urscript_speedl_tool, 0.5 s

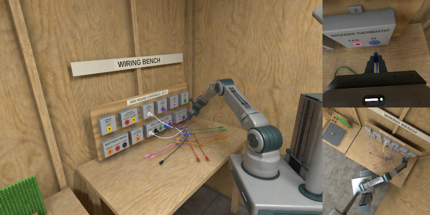R 212 583 1457, -41 82 41, 71 0 71, 12. Base. Camera 658, -2 31 95, 100 5 0

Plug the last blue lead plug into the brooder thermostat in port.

speedl(in_tool([0.023, -0.002, 0.010, 0.00, 0.02, 0.00]), a=5)
rq_move(255)
set_base([0.000, 0.000, 0.000])
